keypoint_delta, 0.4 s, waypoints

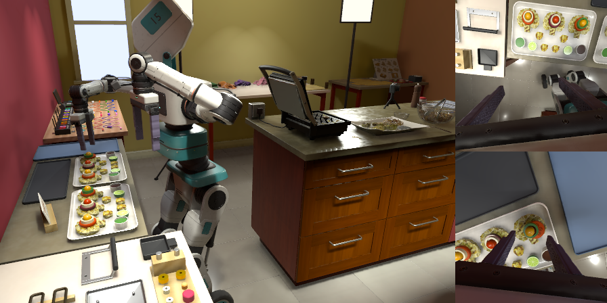R -678 555 1617, 5 100 -1, 16 0 99, 73. L -269 371 1122, 0 100 0, -57 0 82, 128. Base. Camera 648, 0 34 94, 100 0 0

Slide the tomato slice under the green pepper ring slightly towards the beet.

R505507507486501504488499503 L500500500 B500500500
